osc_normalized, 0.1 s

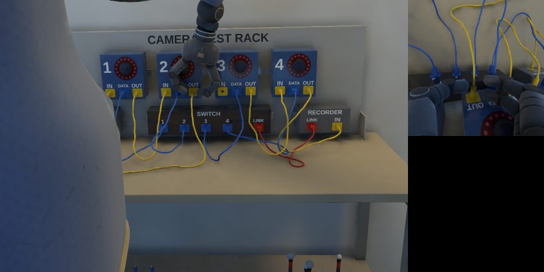R 949 -330 975, 19 23 -95, 12 96 26, 26, tips 0 -25 159, 15 24 160, -15 24 160. Camera -500 -284 1294, 95 -5 -30, -6 -100 -3

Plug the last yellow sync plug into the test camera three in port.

[-0.109, 0.086, 0.051, 0.000, 0.000, 0.000, 0.65, 0.000, 0.000, 0.000, 0.000, 0.000, 0.000, 0.000, 0.000, 0.000]
